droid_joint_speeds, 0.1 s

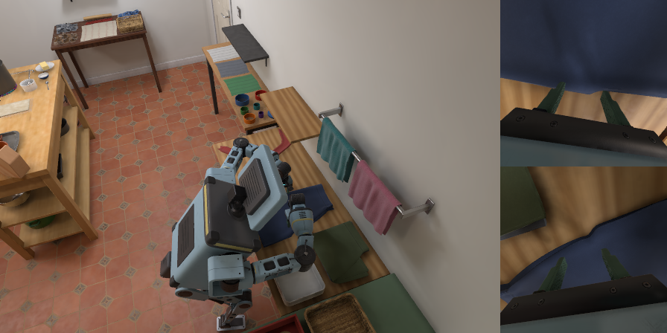R joints 116 -5 -86 84 -98 94 -10, 449 109 818, 0 0 -100, -99 -14 0, 65. L joints 106 72 -75 125 85 -92 -29, 418 332 816, 0 0 -100, -99 -15 0, 67. Torso joints 313. Base. Camera 144 -843 2349, 5 68 -73, 99 -13 -4

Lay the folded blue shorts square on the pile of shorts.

[-0.12, -0.02, -0.10, -0.05, -0.11, -0.11, -0.02, 0.41, -0.15, -0.05, -0.07, -0.05, -0.17, 0.14, 0.01, 0.39, 0.000, 0.000, 0.000, 0.00]
